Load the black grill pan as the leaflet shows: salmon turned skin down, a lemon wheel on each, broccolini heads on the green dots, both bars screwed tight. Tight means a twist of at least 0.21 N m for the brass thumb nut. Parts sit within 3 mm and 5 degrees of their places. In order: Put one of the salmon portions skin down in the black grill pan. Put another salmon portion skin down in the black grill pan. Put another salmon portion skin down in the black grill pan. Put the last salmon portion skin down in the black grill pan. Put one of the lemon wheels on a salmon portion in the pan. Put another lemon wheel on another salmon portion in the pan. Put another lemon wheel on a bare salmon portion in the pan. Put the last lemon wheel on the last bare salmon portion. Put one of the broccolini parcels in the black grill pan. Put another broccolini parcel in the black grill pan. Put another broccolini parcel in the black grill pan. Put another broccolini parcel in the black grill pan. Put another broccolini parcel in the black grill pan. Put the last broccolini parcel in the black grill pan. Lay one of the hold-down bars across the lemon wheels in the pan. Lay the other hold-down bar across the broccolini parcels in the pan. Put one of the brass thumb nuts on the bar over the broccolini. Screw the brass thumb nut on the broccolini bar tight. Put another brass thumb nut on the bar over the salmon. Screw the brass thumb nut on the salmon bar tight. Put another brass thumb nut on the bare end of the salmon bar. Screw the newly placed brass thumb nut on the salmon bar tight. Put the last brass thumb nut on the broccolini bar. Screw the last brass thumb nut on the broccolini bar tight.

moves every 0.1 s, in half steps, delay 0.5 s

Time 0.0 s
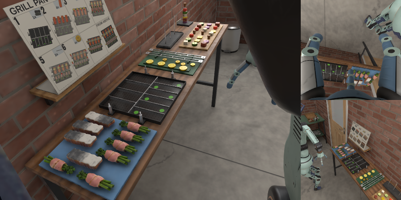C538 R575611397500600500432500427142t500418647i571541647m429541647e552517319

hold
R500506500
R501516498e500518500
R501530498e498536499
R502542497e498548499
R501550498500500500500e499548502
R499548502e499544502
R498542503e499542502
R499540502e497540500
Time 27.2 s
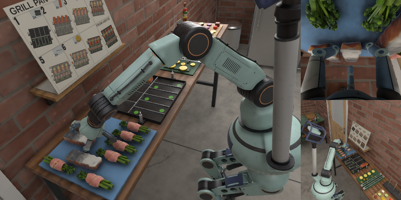C538 R419664400449583522427472437071t500469647i530518649m445532646e524574414

hold
Rt500504501
Rt500504501i492495498
Rt500505500i487492498
Rt500504499i488492499
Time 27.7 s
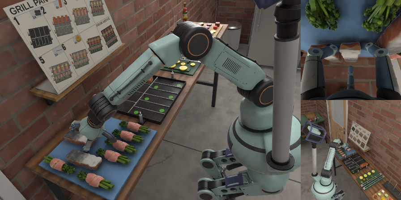C538 R419664401449583522427472437072t500466645i529517649m445532646e524574414

Rt500504497
Rt500504496
Rt500505494
Rt500506495
hold
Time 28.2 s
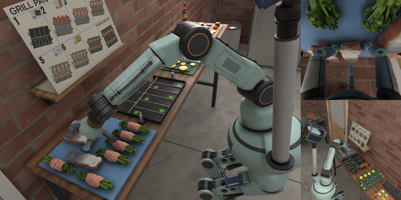C538 R419664401449583522427472437069t500468648i527517649m445532646e524574414

hold
hold
R500486500
R502472499
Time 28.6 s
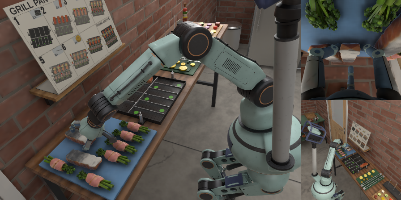C538 R419664401449583522427472437068t500467645i524517650m445532646e524574414

R504454498
R504440498
R502430499
R504430498
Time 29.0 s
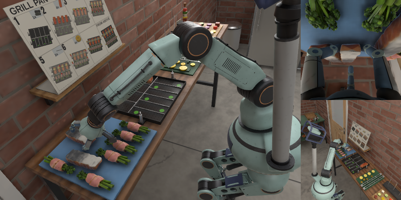C538 R419664400449583522427472437068t500467644i524517650m445532646e524574414

R507432496
R511432494
R515434494
R520436494
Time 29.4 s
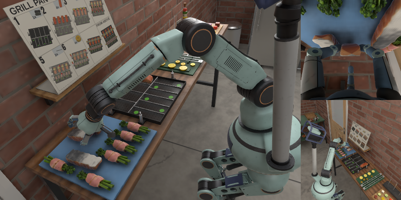C538 R419655400449583522427472437068t500467644i524517650m445532646e527571415

R526444507499500498500
R532458526497500495500
R543472556495502491500
R555486577494502489500
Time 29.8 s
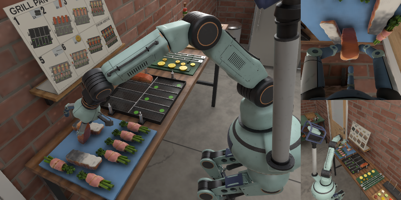C538 R421640400449583522427472437068t500467644i524517650m445532646e531567416

R559494591493502488500
R561500594494502485500
R562502596494502485500
R560502597494502485500
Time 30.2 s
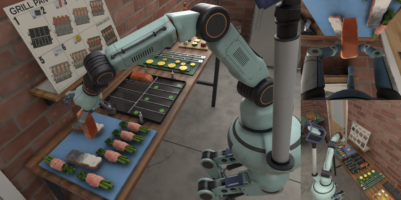C538 R427628403451585521426473438068t500467644i524517650m445532646e540559420

R561504599494502485500
R560504597494502485500
R559504595494502485500
R560504597494502485500
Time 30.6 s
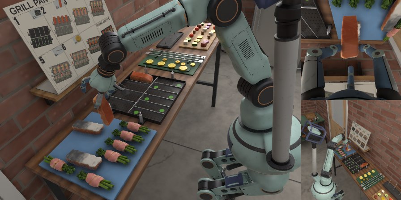C538 R440627422459589518423477440068t500467644i524517650m445532646e551553429

R561504599494502485500
R559504595494502485500
R559504595494502485500
R557506594495502487500
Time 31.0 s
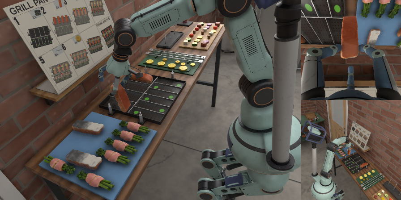C538 R452628441467593514421481442068t500467644i524517650m445532646e557550433

R555508591495502487500
R550510582497502486500
R535518561497502486500
R518526538496502488500
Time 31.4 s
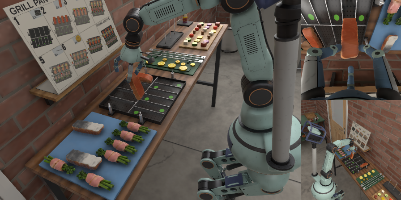C538 R467630465479597509418487444067t500467644i523517650m445532646e562548437

R505526518496500488500
R501522506497500490500
R498514501
hold
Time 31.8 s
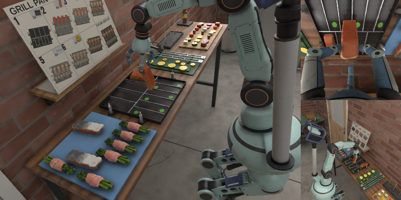C538 R478631482487599506417492445067t500467644i523517650m445532646e562549440

R500500500499500498500
hold
hold
R496502502496496502500
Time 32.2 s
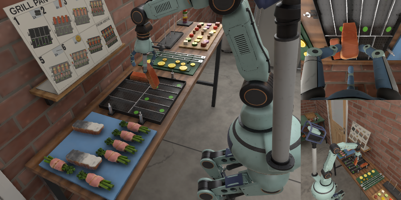C538 R480637487495600503416497446067t500467644i523517650m445532646e556551444

R491506505491490505500
R484512508488486507500
R479514511486484507500
R470514516489488506500
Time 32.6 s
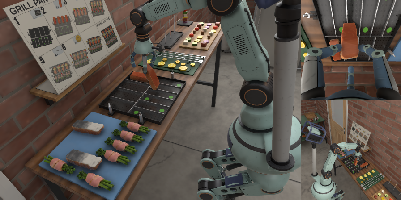C538 R480637487496600502416498446067t500467644i523517650m445532646e556552444

R461512521498494505500
R455514522504498512500
R453514523509500520500
R456518523510500524500
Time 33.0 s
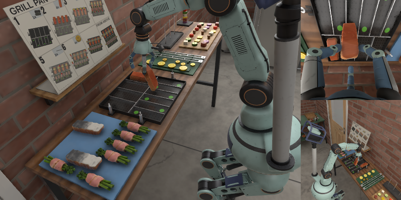C538 R478639488492600495421491440067t500467644i523517650m445532646e553554448

R458524522511500526500
R459530522510500524500
R463536520509500522500
R463540520509500522500
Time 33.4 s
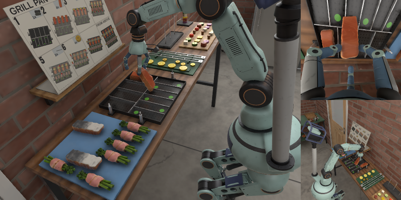C538 R469642493486599493424485436067t500467643i523517650m445532646e548557451

R466544518509500522500
R473542514507500521500
R479538511506500520500
R484532508505500513500
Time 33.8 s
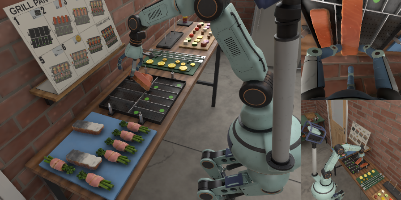C538 R460647497471596500427478435067t500467643i523517650m445532646e547558452

R491524505505500509500
hold
R500502500
hold
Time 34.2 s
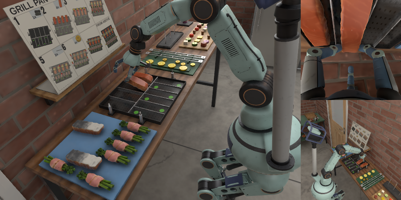C538 R452657501455589506432470433067t500467643i523517650m445532646e544561454

hold
R497506504500504500500
R494514506500506500500
R496518505500504500500
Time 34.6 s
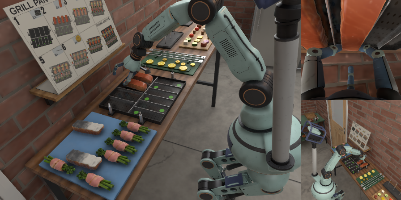C538 R450661502450586508434468432067t500467643i523517650m445532646e543562455

R496518502500504500500
R500510500
hold
hold
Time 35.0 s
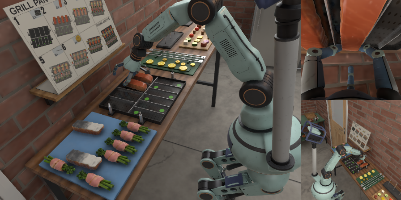C538 R450663503450586509432468434067t500467643i523517650m445532646e542562455

hold
Rt500490506i513507500
Rt500491506i513508500
Rt500491505i514508500
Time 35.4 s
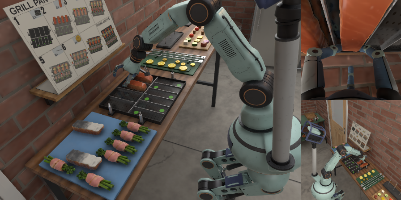C538 R450664503451586510431468435067t500468643i523518650m445532646e541563456

Rt500493502i508504499
Ri509504500
Rt500493498i509504500
Rt500494497i509503501
Rt500494495i509503502
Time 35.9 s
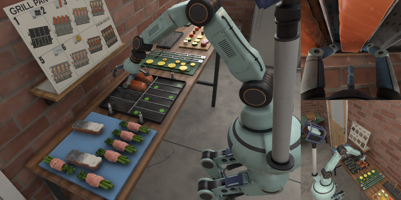C538 R449665503451586510431468435076t500463648i531522650m445532646e541563456

Rt500495497i506502502
Rt500497500i504501503
hold
hold
R502494499
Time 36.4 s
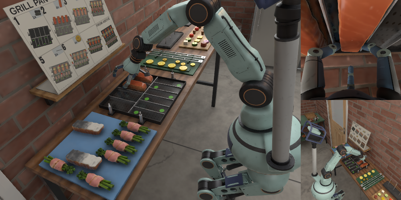C538 R449665503450586510431468435078t500462645i533523649m445532646e541563456

R504480498
R504460491i498500497
R503450480i500500497
R497450456502500499500i501499497
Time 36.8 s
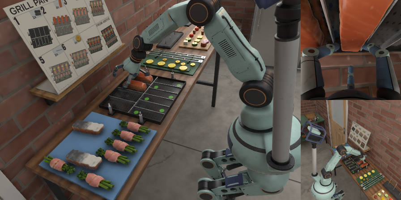C538 R450664503450586510431468435079t500460644i532522651m445532646e541563456

R490458430502502499500i502499497
R482468406503502501500i501498498
R476478386503504501500
R471484377503504501500
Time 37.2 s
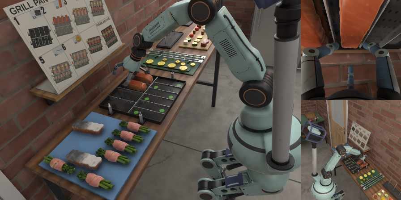C538 R450659502450586510431468435081t500458644i533523650m445532646e544560453

R469486374503504501500i501500499
R469490374503504501500
R468494376503506501500
R466498376503506501500
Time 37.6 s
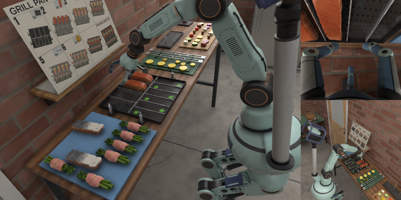C538 R447650485450586512430469435081t500458644i535521647m445532646e549555444

R463502375504506503500
R463506379504504503500
R464508381504504503500
R465510396504504503500
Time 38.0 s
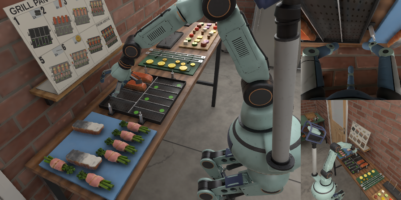C538 R441648458450585516429470436081t500458644i535521646m445532646e548554436

R469510417503504501500
R476510442501502502500
R485510467501500502500
R494506485
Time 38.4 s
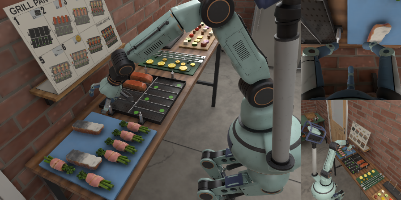C538 R434648434450584520427471438081t500458644i536521646m445532646e543557430

hold
R500500500
hold
R498502501
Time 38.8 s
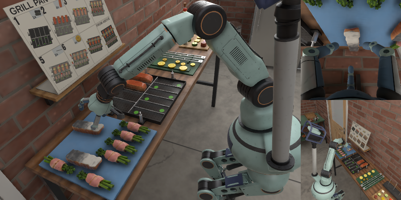C538 R427650415450583523426472439081t500458644i536521646m445532646e535563422

R497508504500498500500
R498516508500494500500
R495530512500490500500
R494540514500488500500
R492544511500490500500
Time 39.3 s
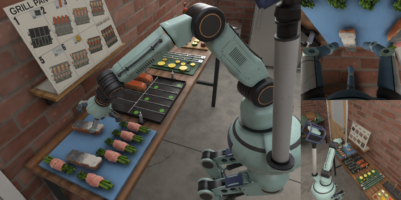C538 R427651414450583523426472439081t500458644i536521646m445532646e534563422

R490538507
R493530504
R494520501
R497510499
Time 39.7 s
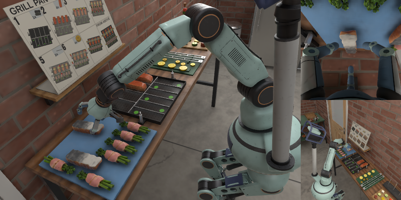C538 R426656415448583521429472435081t500458644i536521646m445532646e533565423

hold
hold
hold
Rt500510502i490494502
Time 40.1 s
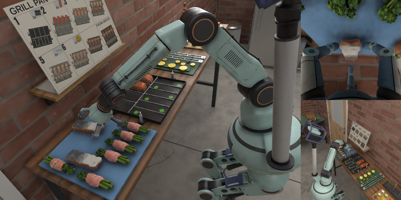C538 R424663417448583519431472433081t500458644i536521646m445532646e530567423

Ri492495503
Ri491495502
Ri488493500
Rt500503500i487492498
Rt500504500i487491497
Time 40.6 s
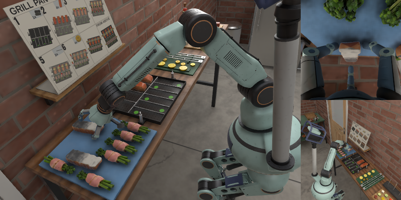C538 R424664417448583519431472433081t500459645i535521646m445532646e529567423

Rt500506499i489491497
Rt500509498
Rt500511497
Rt500512496
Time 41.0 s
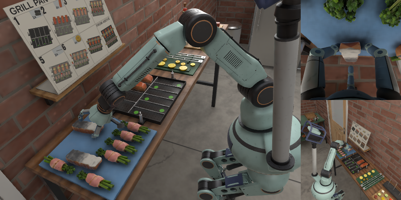C538 R424664417448583519431472433069t500466647i526516650m445532646e529567423

hold
hold
R500488500
R502474499
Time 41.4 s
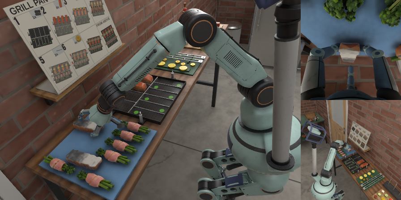C538 R424664417448583519431472433067t500466647i523517650m445532646e529567423

R504456498
R504442500
R504436498
R505434497
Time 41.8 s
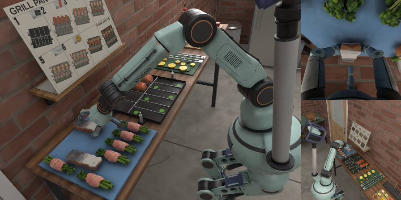C538 R424664417448583519431472433067t500468646i523519650m445532646e530567423

R509436495
R512436493
R519440490
R526442489
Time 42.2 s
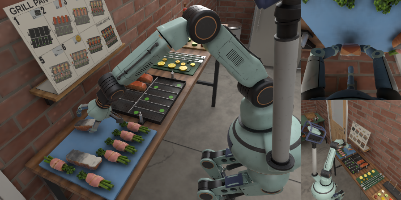C538 R424654416448583519431472433067t500468646i523519651m445532646e534563424

R529448491499500498500
R531454499498500496500
R539466522496502493500
R548478547494504489500
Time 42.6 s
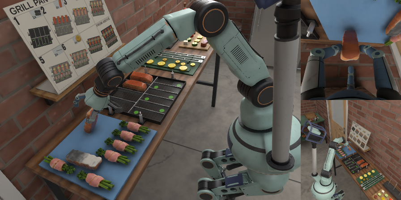C538 R426640415448583519431472433067t500468646i523519651m445532646e540559424

R556488568493504483500
R560496579492504481500
R560500588491504480500
R560502593491506478500
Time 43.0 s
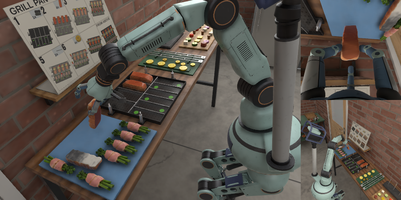C538 R433629414449584518431472433067t500468646i523519651m445532646e547554426

R559504591491506480500
R558506589491506480500
R559506591493506479500
R558506589493506479500
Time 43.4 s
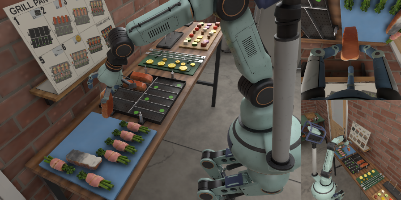C538 R446628430460590515426477437067t500468646i523519651m445532646e556550432

R553508583494506480500
R546512573495504482500
R530520552494502485500
R515526533494502485500
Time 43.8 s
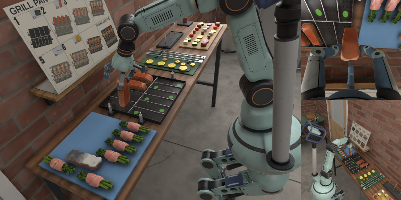C538 R457629447472595511421483441067t500468646i523519651m445532646e559549435

R504526516496502488500
R498520505497500490500
R498510501499500494500
R500504500
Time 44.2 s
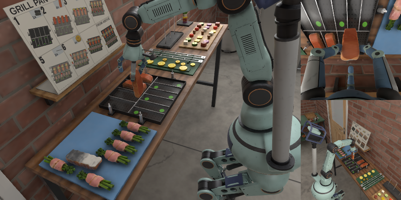C538 R470631466487599506417492445067t500469646i523519651m445532646e559550439

hold
hold
R504504495498496501500
R511508492495492503500
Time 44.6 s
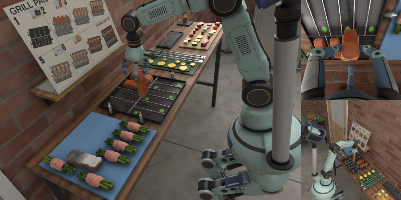C538 R471636469495600502416497446067t500469646i523519651m445532646e555552440

R519510490493488504500
R522512491492486502500
R517512493494488501500
R505510497495492503500
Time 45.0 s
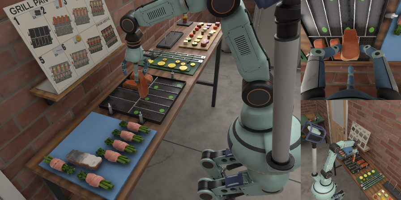C538 R471637469496600502416498445067t500469646i523519650m445532646e554552441

R488506507496494502500
R470504516498498501500
R455506522
R448508525
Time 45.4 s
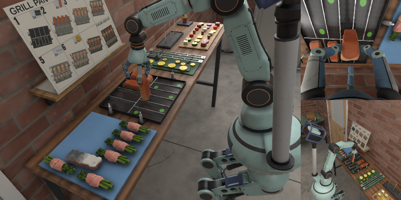C538 R475639467494600497421493438067t500469646i523519650m445532646e557550440

R447510528501502506500
R447512528505502513500
R449514527509502520500
R452520525511502526500
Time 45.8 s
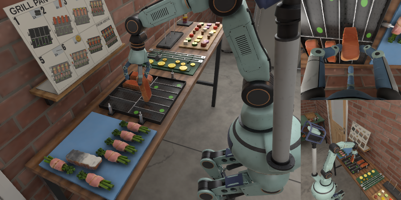C538 R473640468493600495424491436067t500469646i523519650m445532646e555552441

R456528523512502527500
R458536522512502527500
R461542521512504527500
R465542519511504526500
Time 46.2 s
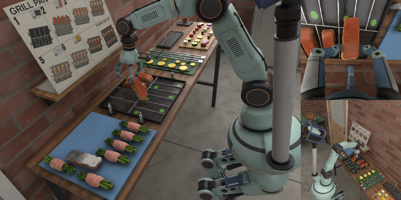C538 R461643474489599496423489437067t500469646i523519651m445532646e546557445

R470542516510502524500
R477542512510502519500
R484534508507502514500
R489524506505502509500
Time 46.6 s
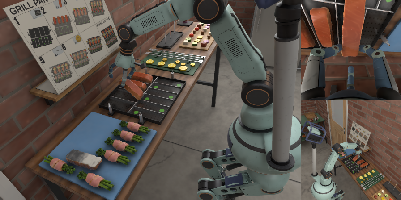C538 R450650480469595505426479436067t500469646i523519651m445532646e544558446

R496512502503502505500
hold
R500500500
hold
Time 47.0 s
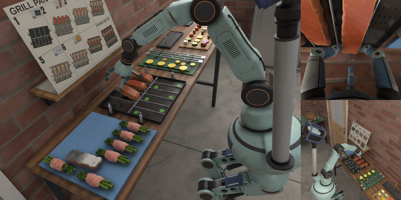C538 R444658483456589512428473436067t500469646i523519651m445532646e542560447

hold
hold
R497506504
R497514506
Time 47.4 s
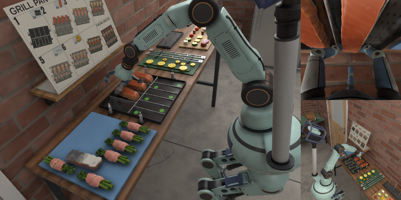C538 R442661484452587514429471436067t500469646i523519651m445532646e541561447

R496518505
R497516504
R498508501
hold
hold
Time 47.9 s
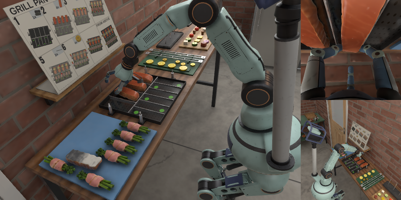C538 R442662485452587514429471436067t500469646i523519651m445532646e540561448

Rt500494500i513507500
Rt500490500i513508500
Rt500488500i514508500
R500502500t500495500i508503499
